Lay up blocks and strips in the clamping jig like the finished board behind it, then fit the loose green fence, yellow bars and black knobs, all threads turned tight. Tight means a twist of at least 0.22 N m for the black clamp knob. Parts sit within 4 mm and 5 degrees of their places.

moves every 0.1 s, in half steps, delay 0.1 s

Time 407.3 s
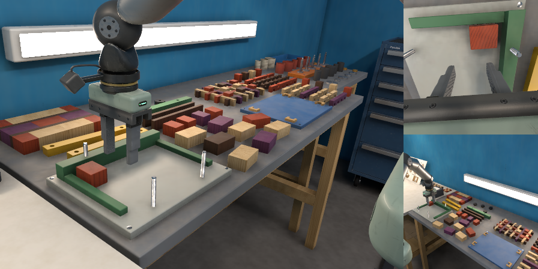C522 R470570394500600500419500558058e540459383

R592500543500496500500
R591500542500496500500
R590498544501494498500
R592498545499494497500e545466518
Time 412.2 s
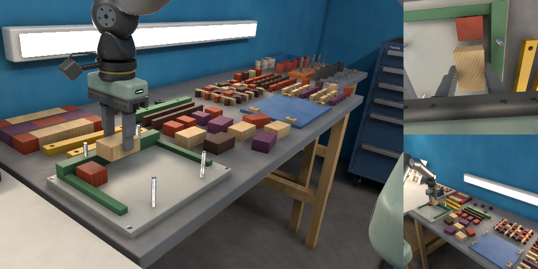C522 R464567398500600500420500560043e540460385

R498500499
hold
hold
R501510503500502500500
R499520502
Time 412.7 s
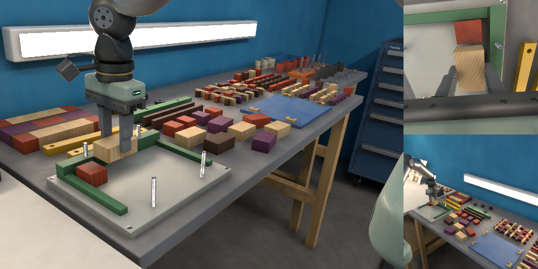C522 R464568398500600500420500560043e539461385

R497528501
R496530498
R499530497
R501526498
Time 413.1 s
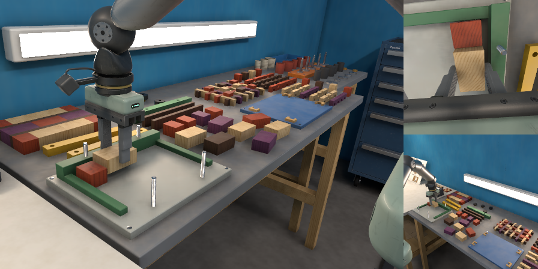C522 R463574398500600500421500561043e537464386

R500518500
R499508502
R500502500
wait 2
R500502500500500500510
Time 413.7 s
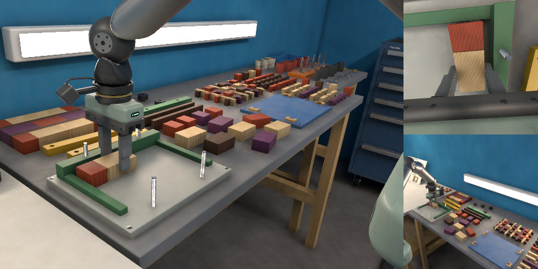C522 R463577398500600500421500561043e536466386

R500502500498500499504
hold
hold
R500492500
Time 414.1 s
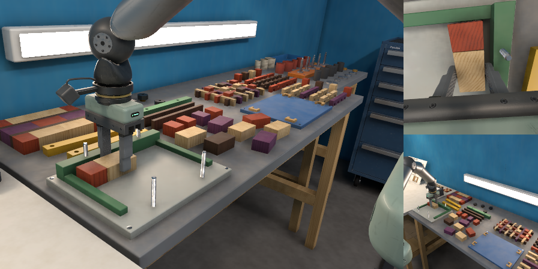C522 R463577398500600499421501561047e536466386

R500478500
R503470504
R511468510
R528478525e520472501
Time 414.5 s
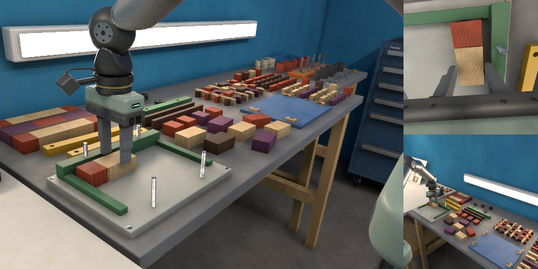C522 R464572398500600499421500561047e537464386

R549490546e525468512
R564498560500500500511e533466528
R573500569
R575500570500502500500
